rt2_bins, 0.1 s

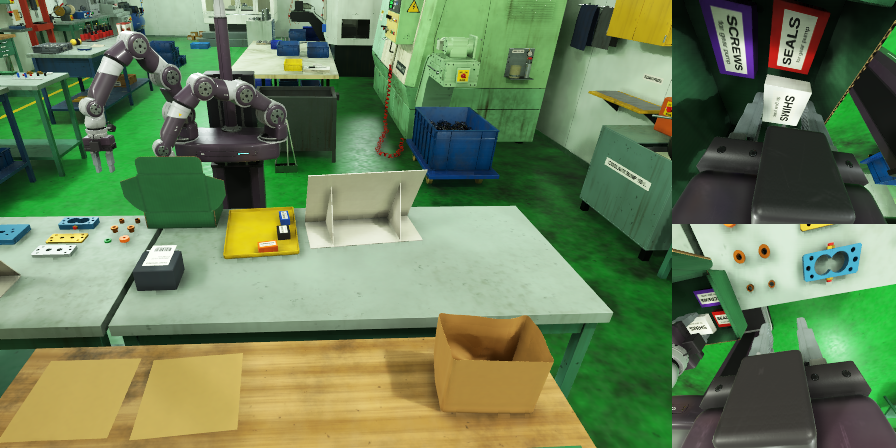R 324 -419 1061, 6 0 -100, 0 -100 0, 36. L 297 -162 908, 1 21 -98, -100 6 1, 54. Base. Camera 1906 307 1695, -87 8 -49, 8 100 2

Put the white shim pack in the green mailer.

0 128 128 128 128 128 128 156 128 128 121 128 128 128 134 128 128 128
